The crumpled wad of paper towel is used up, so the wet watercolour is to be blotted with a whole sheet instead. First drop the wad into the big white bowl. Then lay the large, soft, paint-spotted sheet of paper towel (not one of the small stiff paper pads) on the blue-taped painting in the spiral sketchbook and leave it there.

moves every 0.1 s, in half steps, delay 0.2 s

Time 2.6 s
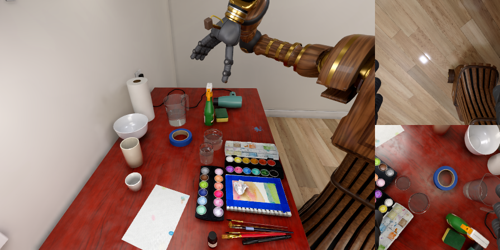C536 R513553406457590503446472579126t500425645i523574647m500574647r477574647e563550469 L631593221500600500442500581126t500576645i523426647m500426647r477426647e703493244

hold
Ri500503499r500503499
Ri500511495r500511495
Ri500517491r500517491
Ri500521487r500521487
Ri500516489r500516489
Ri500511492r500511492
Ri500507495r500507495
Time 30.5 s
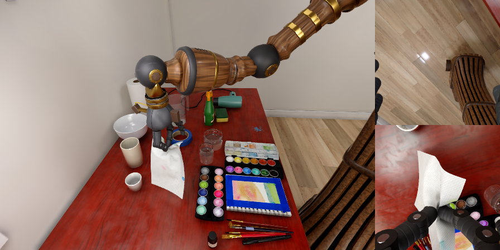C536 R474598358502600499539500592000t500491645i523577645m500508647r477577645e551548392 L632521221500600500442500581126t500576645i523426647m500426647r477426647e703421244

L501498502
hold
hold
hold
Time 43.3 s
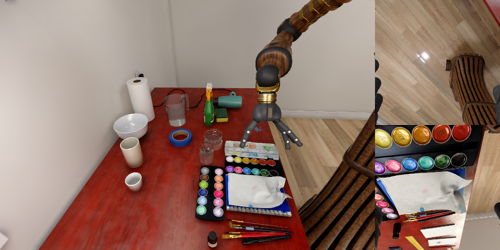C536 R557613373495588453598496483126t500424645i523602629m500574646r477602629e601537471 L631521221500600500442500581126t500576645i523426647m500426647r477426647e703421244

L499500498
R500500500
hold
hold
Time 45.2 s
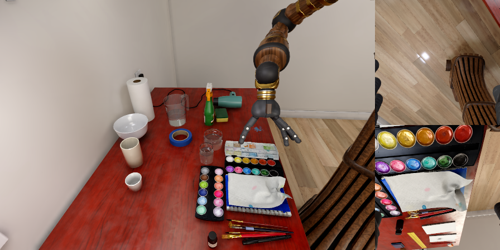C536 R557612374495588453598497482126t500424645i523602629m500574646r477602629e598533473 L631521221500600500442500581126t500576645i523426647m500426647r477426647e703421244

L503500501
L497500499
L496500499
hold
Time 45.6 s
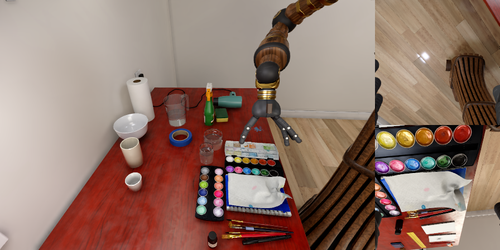C536 R557612374494588452598497483126t500424645i523602629m500574646r477602629e598533473 L632521222500600500442500581126t500576645i523426647m500426647r477426647e703421244

hold
L503498501
L504498501
hold
hold
L500500500
hold
hold
hold
L500500500
done
